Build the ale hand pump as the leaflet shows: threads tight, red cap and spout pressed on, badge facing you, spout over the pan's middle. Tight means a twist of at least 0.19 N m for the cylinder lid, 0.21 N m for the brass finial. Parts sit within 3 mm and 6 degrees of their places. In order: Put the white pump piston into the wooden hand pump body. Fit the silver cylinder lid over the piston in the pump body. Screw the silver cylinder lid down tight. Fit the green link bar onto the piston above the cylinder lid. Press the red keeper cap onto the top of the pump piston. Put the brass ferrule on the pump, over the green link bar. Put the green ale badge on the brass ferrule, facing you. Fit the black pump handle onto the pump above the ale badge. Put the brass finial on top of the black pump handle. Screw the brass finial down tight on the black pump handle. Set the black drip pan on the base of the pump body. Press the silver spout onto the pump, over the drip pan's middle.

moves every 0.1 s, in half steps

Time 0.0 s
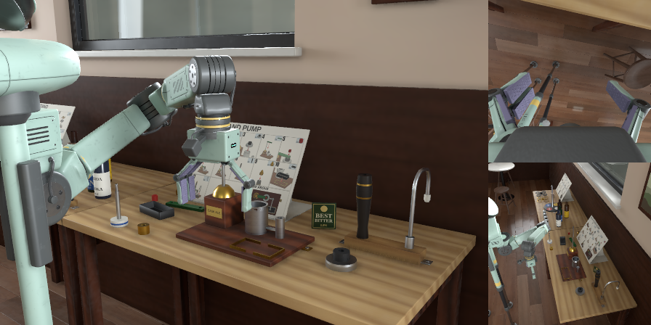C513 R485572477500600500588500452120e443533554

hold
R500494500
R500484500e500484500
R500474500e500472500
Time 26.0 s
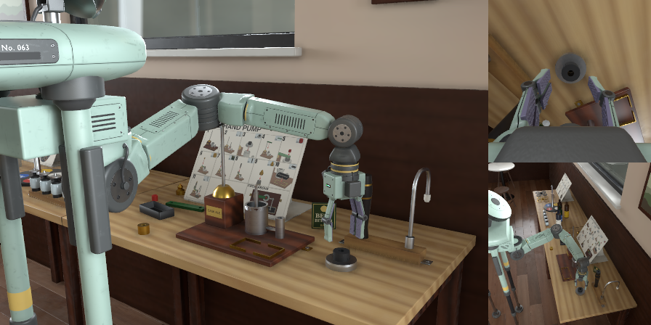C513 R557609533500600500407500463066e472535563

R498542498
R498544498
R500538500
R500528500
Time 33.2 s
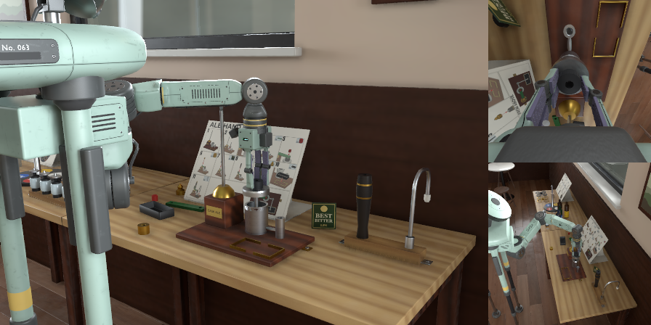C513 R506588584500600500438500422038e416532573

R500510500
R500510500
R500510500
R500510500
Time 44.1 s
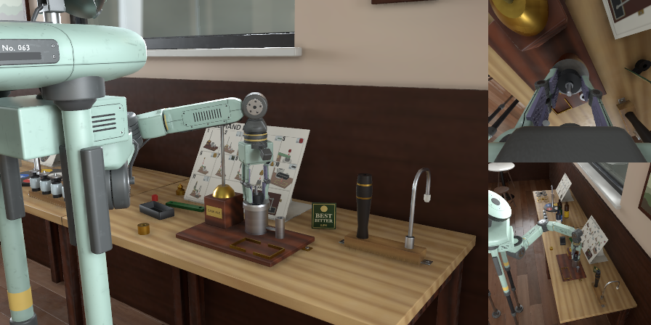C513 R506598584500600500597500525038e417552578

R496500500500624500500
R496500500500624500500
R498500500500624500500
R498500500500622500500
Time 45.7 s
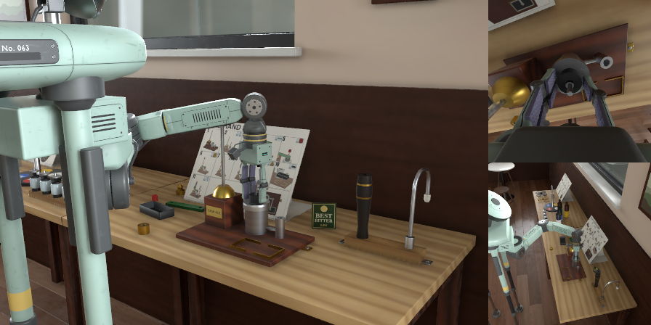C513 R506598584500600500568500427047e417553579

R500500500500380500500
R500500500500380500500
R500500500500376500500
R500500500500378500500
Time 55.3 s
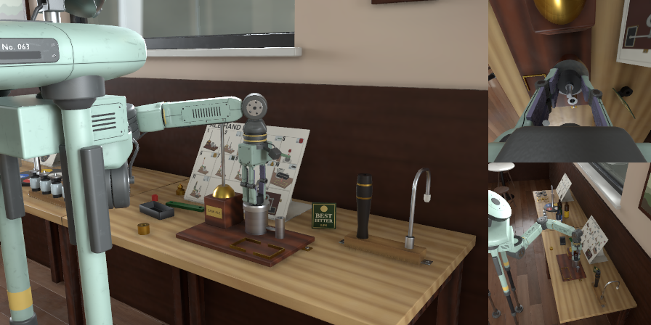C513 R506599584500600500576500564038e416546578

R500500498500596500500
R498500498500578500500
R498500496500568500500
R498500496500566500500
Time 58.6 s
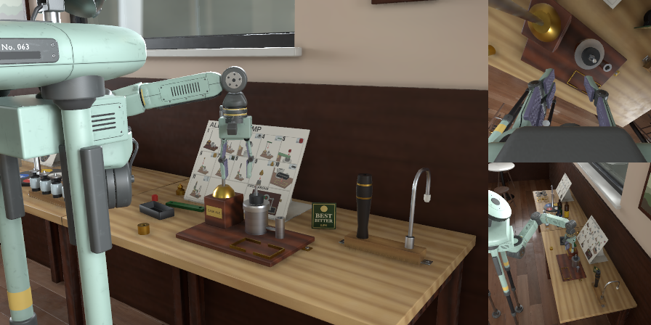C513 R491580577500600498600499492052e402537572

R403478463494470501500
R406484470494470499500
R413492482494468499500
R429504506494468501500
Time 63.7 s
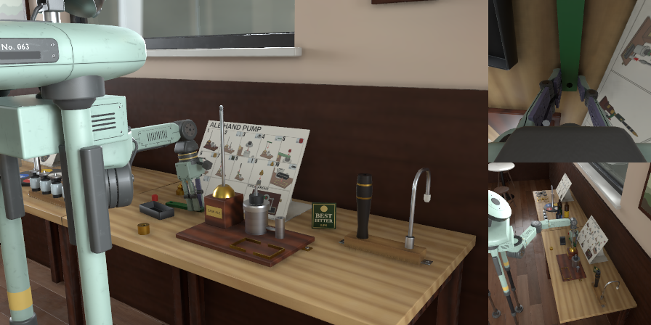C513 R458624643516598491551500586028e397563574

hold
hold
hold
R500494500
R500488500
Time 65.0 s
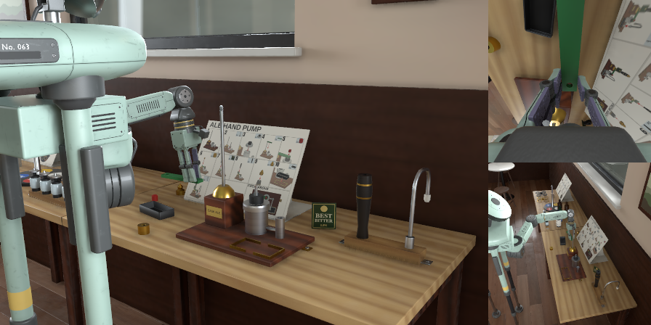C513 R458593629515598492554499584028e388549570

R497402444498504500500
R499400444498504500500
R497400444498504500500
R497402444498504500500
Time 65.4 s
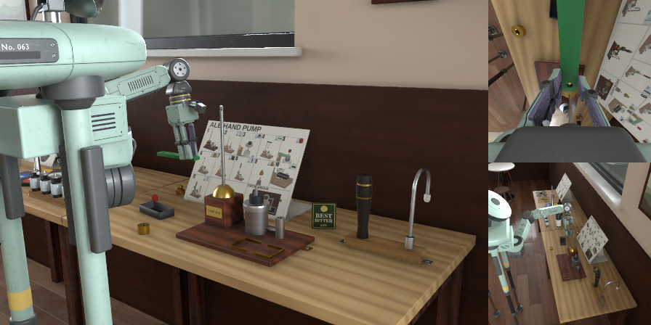C513 R457572617515598491556499583028e384539565

R503404444498504500500
R513410443500504500500
R525420438500504500500e508450483
R538428435498504500500
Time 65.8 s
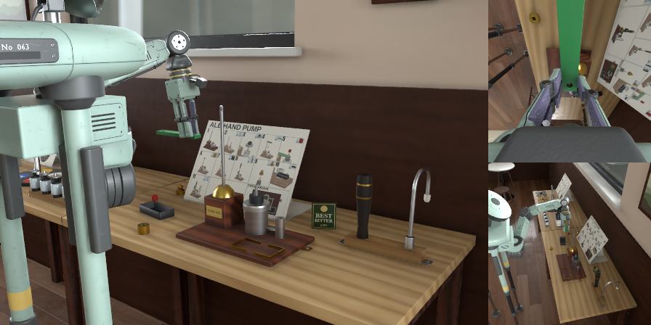C513 R460554604515598490558499581028e384529561

R552438434498504500500
R564446433
R570448430500504500500
R572452430500504500500
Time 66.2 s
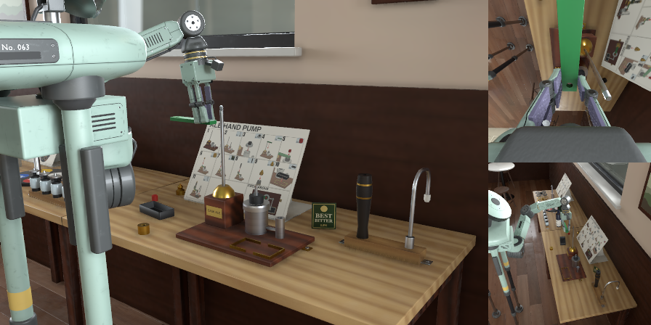C513 R474542590514598490560500580028e390520560

R574452430500504500500
R574456438500504500500e557474509
R570462458e565490518
R568468478498502500500
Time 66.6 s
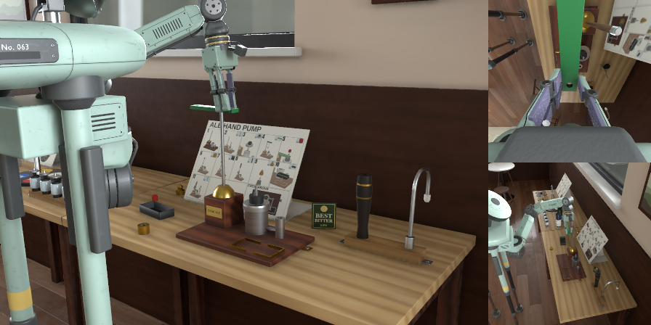C513 R489534579514599489562500579028e402515562

R558478497
R547484508500502498500
R531494517
R519498518
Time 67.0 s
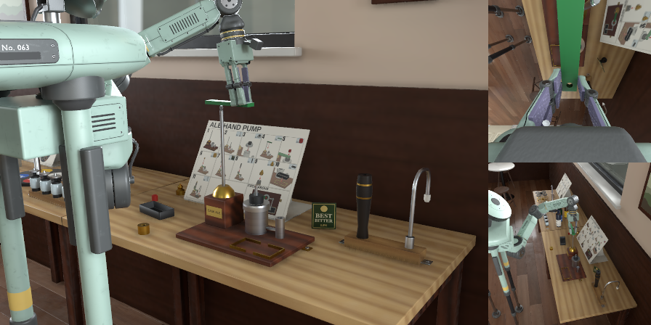C513 R498531581514598489563500578028e413513564

R509500511
hold
hold
hold
hold
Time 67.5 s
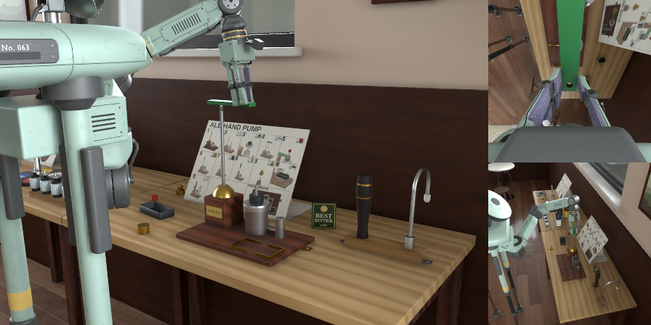C513 R499531582514598489563500578028e414513564

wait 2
R500500502
R504500504
R506500505
R507500507
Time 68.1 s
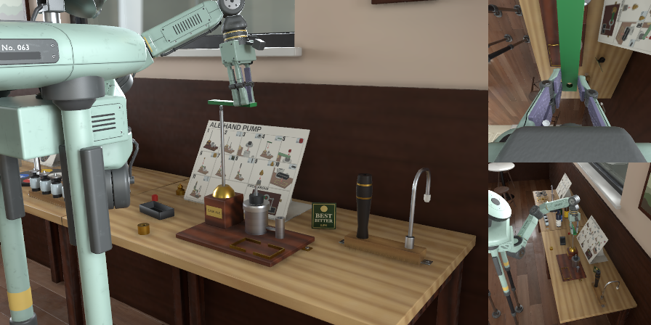C513 R500531582514598489563500578028e415514564

R509502507
R509502507
R509502507
R509500507500498500500
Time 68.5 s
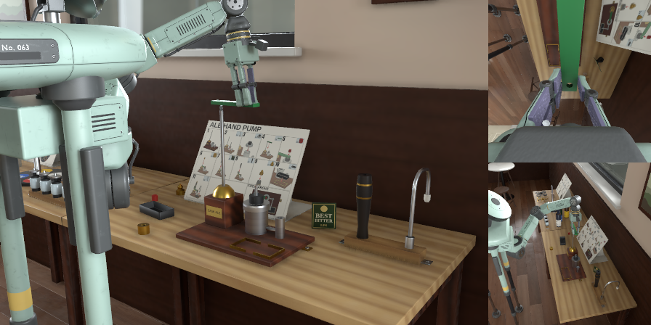C513 R502532584514598489563500578028e417514565

R509500507
R509500507
R508502505
R506504505
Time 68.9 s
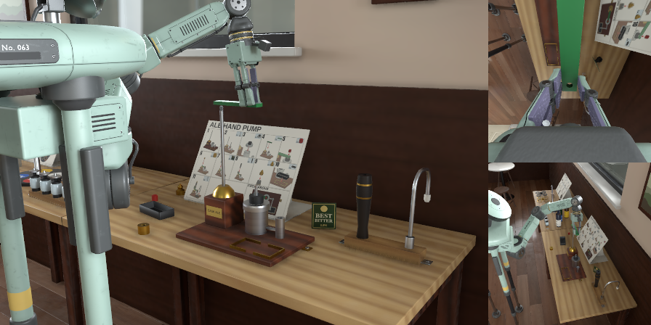C513 R504532585514598489562500578028e420514565

R504508504
R502510502
R500510500
R500508500
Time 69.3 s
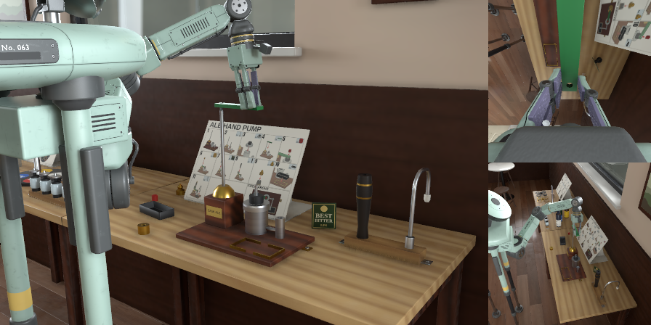C513 R504534586514598489562500578028e419515566

R498506500
hold
R500500500
hold
hold
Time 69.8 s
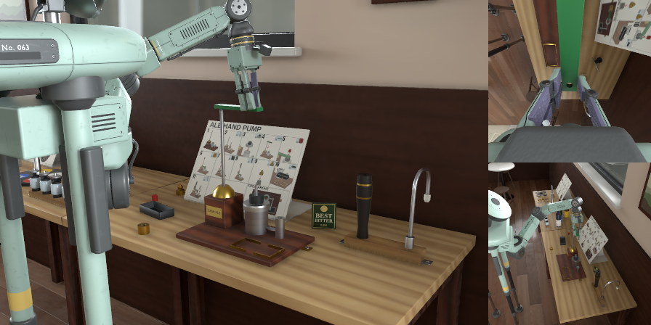C513 R504535586514598489562500578028e419515566

R500508500
R500522500
R500542500
R500560500
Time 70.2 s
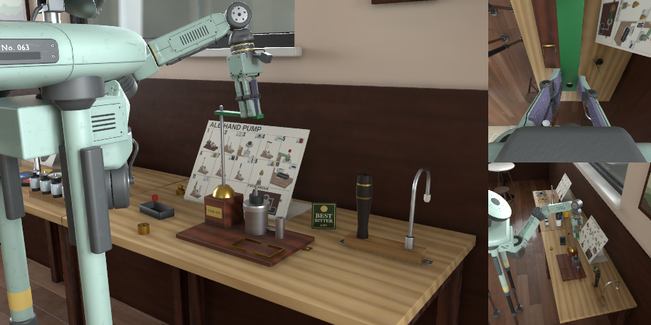C513 R504541586514598489562500578028e417517567

R500574500
R500580500
R500584500
R498586500
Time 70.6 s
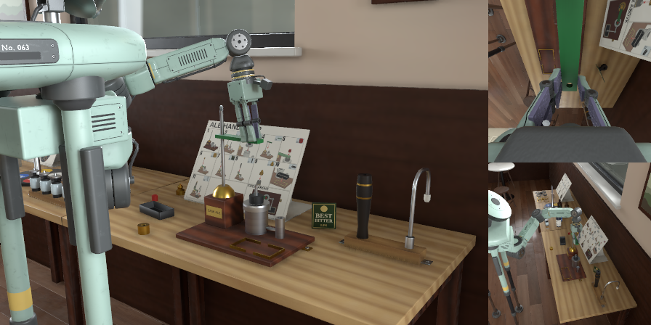C513 R504559586514598489562500578028e413525570

R500584500e479532510
R500582500
R500580500
R500574500
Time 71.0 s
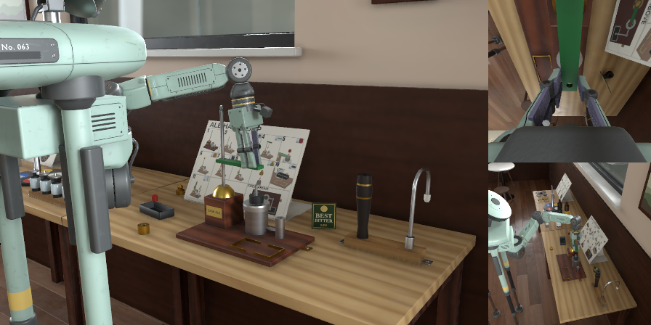C513 R504576586514598489562500578028e409533573

R500560500
R498546500
R500524502
R500512500
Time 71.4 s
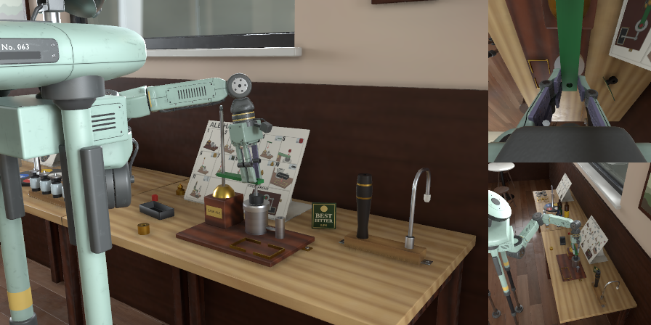C513 R504585586514598489562500578028e408538574

R500502500
hold
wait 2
R500500500
R500502500
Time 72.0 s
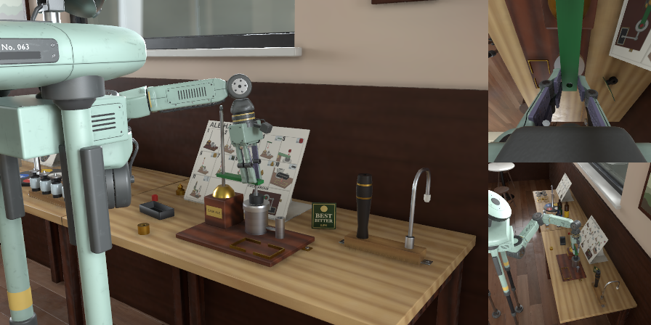C513 R504585586514598489562500578028e408538574

R500506500
R500508500
R500510500
R500510500
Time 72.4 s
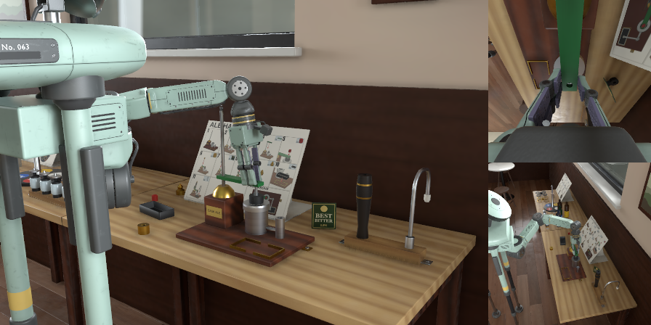C513 R504587586514598489562500578028e407539574

R500512500
R498512500
R498512500
R500510500
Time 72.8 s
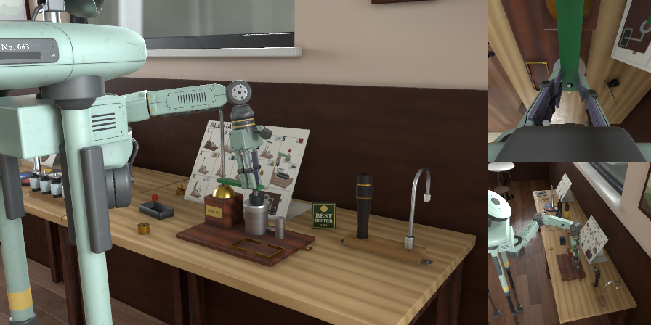C513 R504590586515598489562500578028e407540574

R500510500
R500508500
R500506500
R500504500
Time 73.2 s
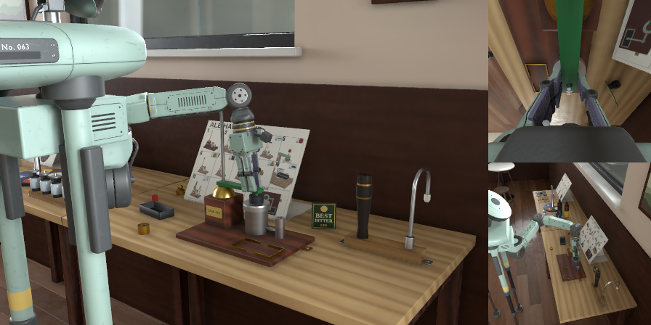C513 R504591586514598489562500578028e407541575

hold
hold
R500500500500500500516
hold
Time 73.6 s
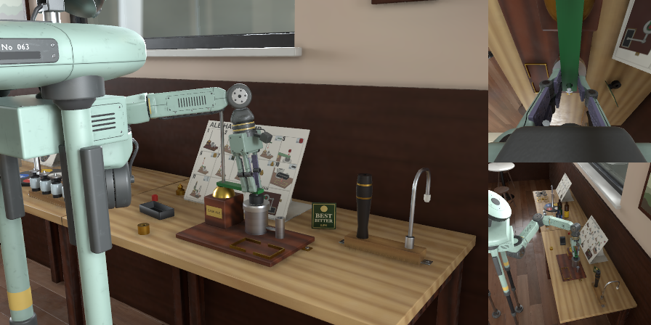C513 R504592586515598489562500578029e407541575

hold
hold
hold
hold
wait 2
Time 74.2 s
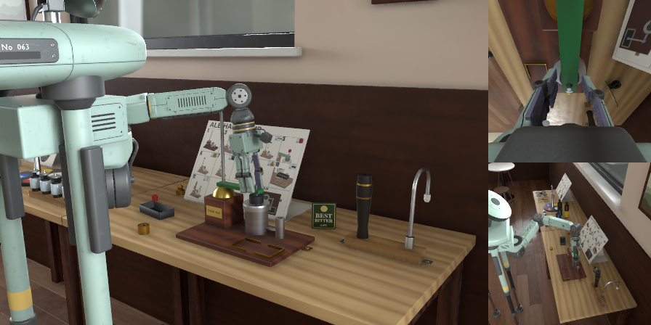C513 R504592586515598489562500578044e407541575

R500494500
R498484500
R492466497
R484452495500500500503
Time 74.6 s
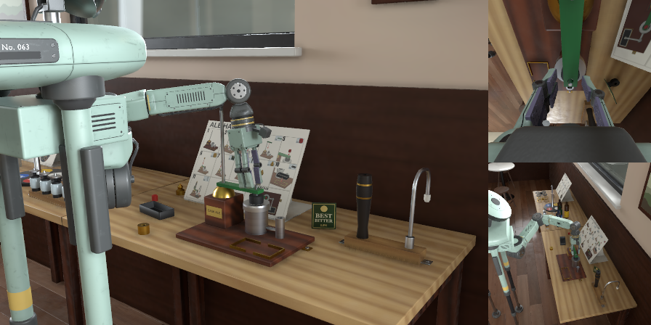C513 R503587585515598489562500579044e406539574

R471440489
R459440484
R444446479502500502500
R434464474
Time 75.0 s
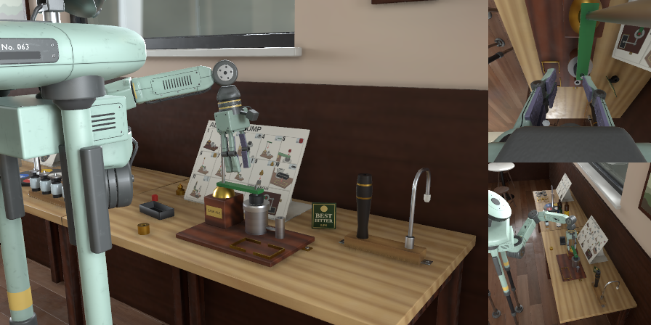C513 R493575582514598490562499579047e399534570

R434482474
R440496479
R457504484
R473504490500500502500
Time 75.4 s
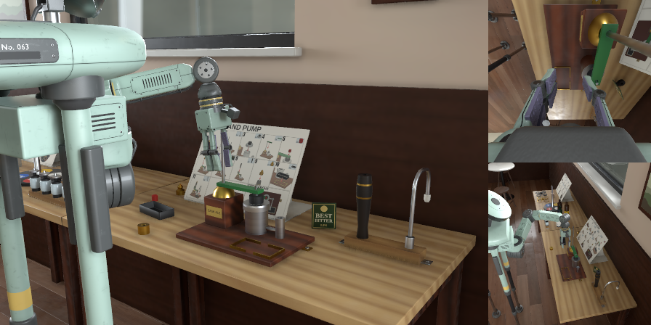C513 R482574577514598490562499579047e388534565

R486504495
hold
hold
hold
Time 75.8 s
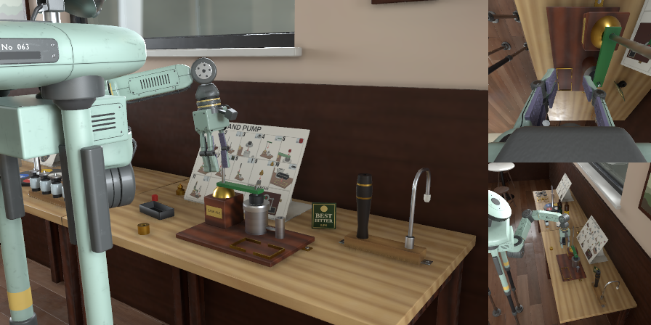C513 R481574577513599490562499579047e386534565

B501501503
B504504513
B508508528
B512513543
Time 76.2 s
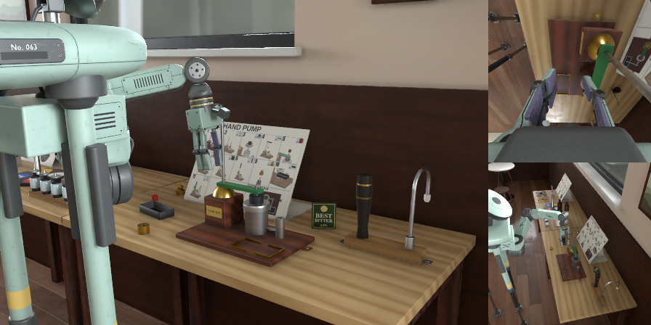C513 R473574585514599491558499582047e382534567

B516517554
B518519563
B520521570
B520522571
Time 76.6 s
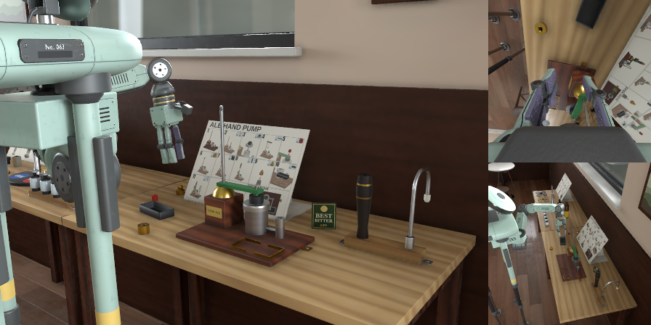C513 R443574609515599494541499591047e358534573

B519522570
B518521567
B517518561
B514514549
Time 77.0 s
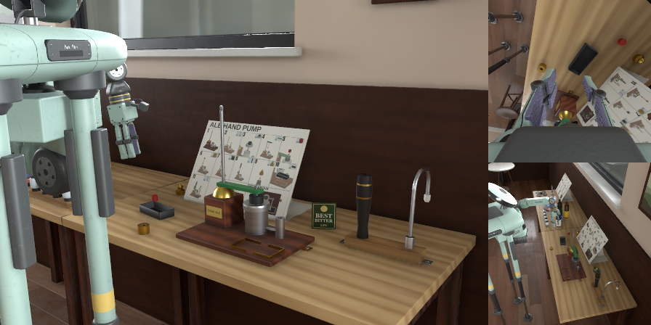C513 R408574627517599497523500597047e331534575

B510510535
B506506521
B502503508
hold
